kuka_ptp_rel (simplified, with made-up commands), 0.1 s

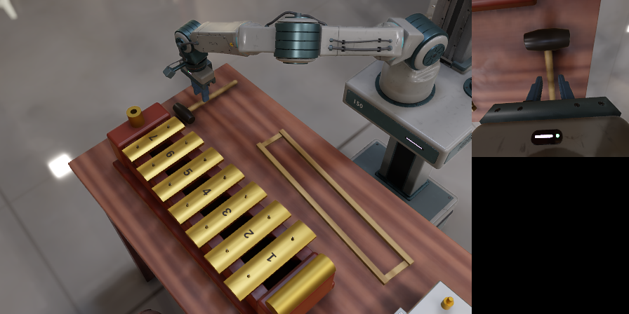R joints 12 65 -58 84 -121 -65 -82, 479 -423 897, 0 0 -100, 1 -100 0, 32. Torso joints 558. Camera 1001 479 1970, -34 -49 -81, -76 64 -7

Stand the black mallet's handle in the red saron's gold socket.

PTP_REL {A1 0.21, A2 0.77, A3 0.56, A4 -0.17, A5 0.52, A6 0.66, A7 -0.09}
